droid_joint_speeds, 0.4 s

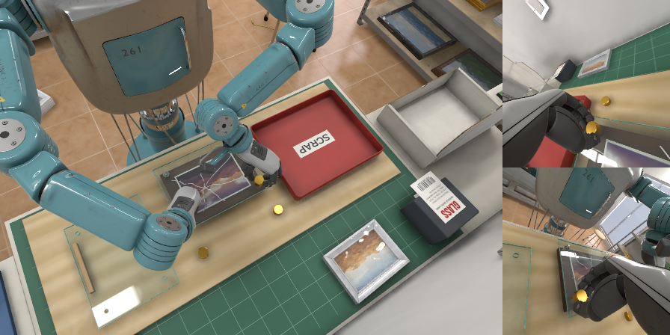R joints 92 16 -93 50 125 -90 -102, 528 -101 65, 0 0 -100, -70 72 0, 20, tips 15 28 124, 24 64 126, 6 63 126. L joints 102 13 -108 93 64 -97 130, 527 91 64, 0 1 -100, -67 -74 0, 20, tips 17 -28 124, 24 -65 126, 6 -61 125. Torso joints 288. Base. Camera 770 -131 768, -35 28 -89, 51 86 6

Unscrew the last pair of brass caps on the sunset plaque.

[0.11, 0.69, -0.19, 1.20, -0.25, 1.36, 1.82, 0.64, -0.001, -0.014, 0.000, 0.000, 0.016, 0.000, 0.000, 0.026, -0.001, 0.17, 0.57, -0.21, 0.60, -0.50, 1.10, -1.31, 0.63, -0.002, 0.019, 0.001, 0.000, -0.017, 0.000, 0.000, -0.027, 0.000, 0.001, 0.000, 0.000, 0.000]
